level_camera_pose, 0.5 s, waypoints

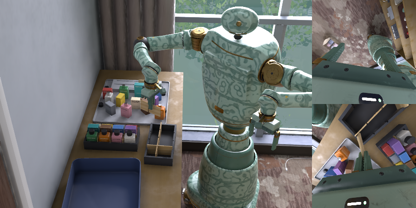R -24 1192 1696, -1 100 0, -58 -1 -82, 3. L 456 1135 1360, 0 100 0, -65 0 76, 110. Base. Camera 1352, 0 57 82, 100 0 0
R494798674499600500442499418003 L614784590500600500435500576110 B500500500

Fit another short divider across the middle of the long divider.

R505800647500600500488500401000
